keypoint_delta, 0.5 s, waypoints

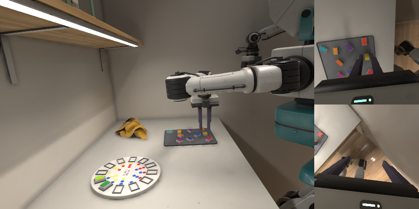R 536 168 1104, 0 100 0, 85 0 52, 128. L 218 342 934, 0 100 10, 100 0 -4, 28. Camera 1165, -2 21 98, 100 8 0

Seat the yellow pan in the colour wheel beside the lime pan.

R500500500500500500500500500 L500517500501500501501500501
